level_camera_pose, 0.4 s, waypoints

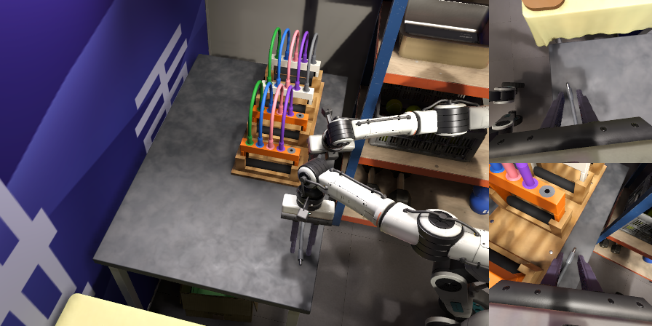R 243 1084 933, -4 89 45, 100 0 9, 36. L 154 1085 599, -4 97 -25, -98 0 19, 32. Base. Camera 1120, 0 77 64, 100 0 0
R561771483496589545600500509036 L539771400496597475402500519032 B500500500

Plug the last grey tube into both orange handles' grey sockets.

R561776483495589545600500509036 L538776400495597475402500519032 B501500500
